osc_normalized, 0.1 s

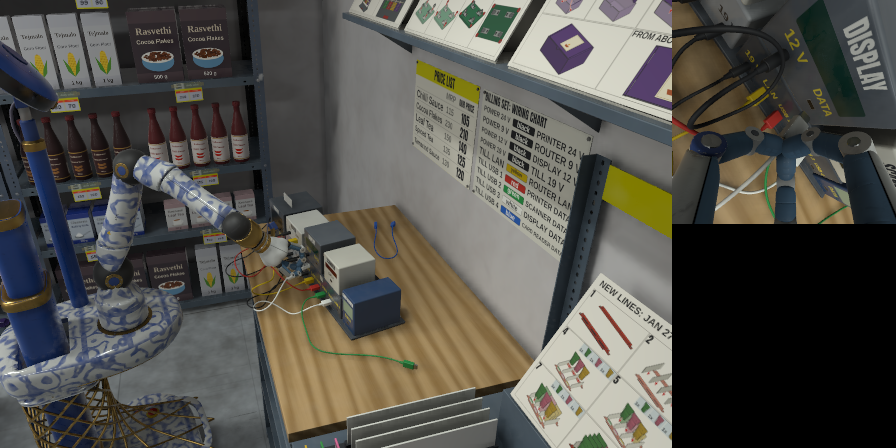R 552 -234 958, 69 1 -73, 37 -87 34, 1, tips 0 -9 133, 6 3 130, -7 6 134. Base. Camera 88 -1472 1790, 38 80 -46, 90 -43 -2

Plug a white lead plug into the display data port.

[0.008, 0.004, -0.001, 0.027, 0.014, -0.020, 1.00, 0.000, 0.000, 0.000, 0.000, 0.000, 0.000, 0.000, 0.000, 0.000, 0.000, 0.000, 0.000]
